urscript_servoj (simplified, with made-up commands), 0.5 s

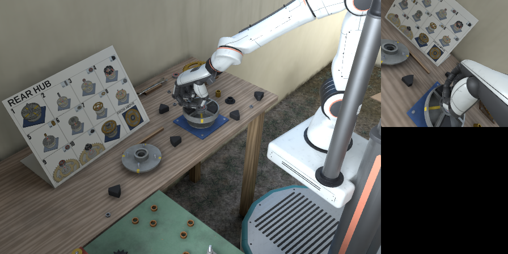R joints -42 -4 130 -31 23 33, 443 330 71, -2 4 -100, 91 42 0, 0, tips 23 61 147, 27 77 150, 9 61 100, -14 57 90, -30 56 81. Torso joints 394. Base. Camera -482 1052 957, 61 -47 -64, -62 -78 -1
servoj([-0.7269, -0.0678, 2.2665, -0.5457, 0.3978, 0.5840])
rq_move(255)
set_thumb([0.023, 0.061, 0.147])
set_index([0.027, 0.077, 0.150])
set_middle([0.009, 0.061, 0.100])
set_ring([-0.014, 0.057, 0.090])
set_little([-0.030, 0.056, 0.081])
set_torso([0.394])
set_base([0.000, 0.000, 0.0000])

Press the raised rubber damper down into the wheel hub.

servoj([-0.7286, -0.0384, 2.2868, -0.5818, 0.3653, 0.6395])
set_thumb([0.027, 0.072, 0.144])
set_index([0.029, 0.065, 0.146])
set_middle([0.009, 0.062, 0.092])
set_ring([-0.014, 0.058, 0.083])
set_little([-0.030, 0.058, 0.075])
set_torso([0.393])
set_base([0.000, 0.000, -0.0004])
